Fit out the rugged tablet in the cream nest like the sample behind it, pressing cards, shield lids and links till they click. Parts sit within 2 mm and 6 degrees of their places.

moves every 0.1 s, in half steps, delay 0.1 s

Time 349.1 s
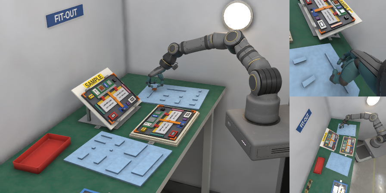C525 R508682681499600494400500506010t515523590i515556592m505536562e596615641

R495516534502524500500
R496516522502514500500
R498514512500508500500
R499510506500504500500
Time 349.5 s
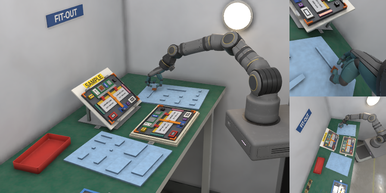C525 R507685686499600494401500517010t515523590i515556592m505536562e594616641

hold
R498502500
hold
R498500500
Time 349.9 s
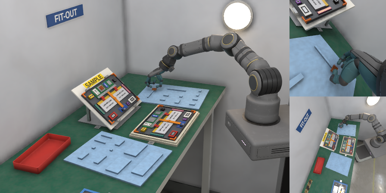C525 R507686687499600494402500519010t515523590i515556592m505536562e593617641

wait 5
R498498498
hold
hold
R500500498
hold
R500500498500502500500t499497501i499503500
R500504500502502498500
R500508500
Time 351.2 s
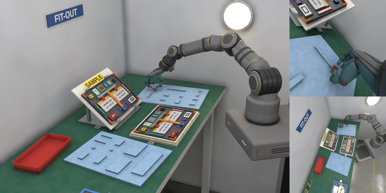C525 R507686686499600494402500519011t515523590i515556592m505536562e593617641

R498512500
R498512500
R498510500
hold
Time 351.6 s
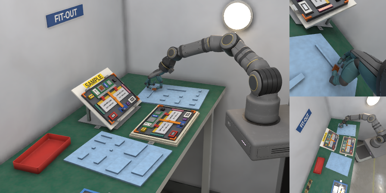C525 R507688686499600495402500519014t514521591i514559592m505536562e593617641

hold
hold
Rt501505500i501496500
Ri501495500
Ri501495500
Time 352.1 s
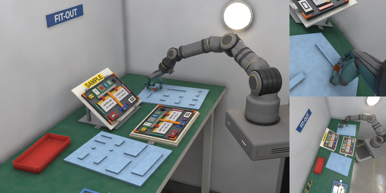C525 R507689686499600495402500519013t514521591i514558592m505536562e593618641

Rt500500499i500499499
Ri500498498
Rt500502498i500496498m500500498
R500496498i500497499m500500497
R500488498t500503499i500496500
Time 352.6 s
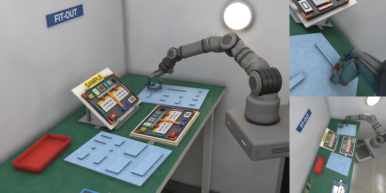C525 R507688686499600495402500519009t514523590i515554591m505536561e593617641

R499478494t501504499i501496499m500500497
R498468481500492500500t501505498i501495498
R496464458500482500500t501506498i501495498m500500497
R495468423500466500500
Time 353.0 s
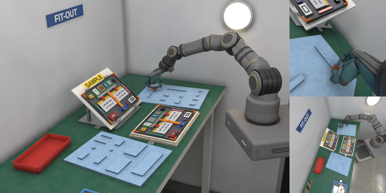C525 R507684685499600495401500517009t515524590i515554592m505536558e594614641

R495480393500454500500m500500497e525476499
R494490370498444500500e522484500
R492496360498438500500e514492501
R491498353498436500500t500505498m500501498e502494498
